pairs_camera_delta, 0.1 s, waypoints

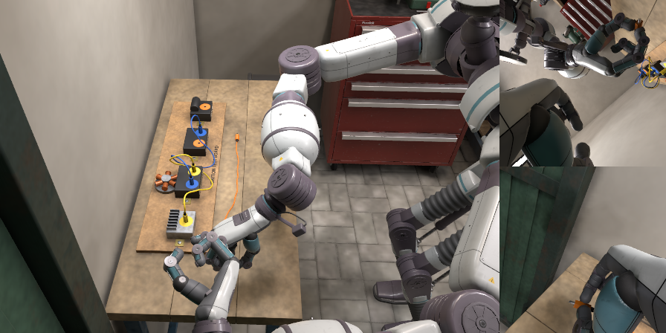R -51 239 1068, -15 84 52, -97 -4 -22, 0, tips 24 42 133, 27 67 136, 9 54 82. L -125 144 864, -67 -66 33, -72 48 -51, 11, tips 24 -36 133, 26 -80 135, 9 -54 92. Base. Camera 972, 1 -73 -68

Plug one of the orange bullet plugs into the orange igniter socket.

R: position x=-9 y=-52 z=+30 rotation rx=+8.6 ry=-9.6 rz=+0.8 thumb thumb_x=+0 thumb_y=+5 thumb_z=-2 index index_x=+1 index_y=-5 index_z=-2 middle middle_x=+0 middle_y=+1 middle_z=-3 | L: position x=-4 y=-13 z=+18 rotation rx=-0.7 ry=+0.1 rz=-0.2 grip=+1 thumb thumb_x=+0 thumb_y=+0 thumb_z=+0 index index_x=+0 index_y=+0 index_z=+0 middle middle_x=+0 middle_y=+0 middle_z=+0 | base forward=+0 left=-1 turn_left=+0.0
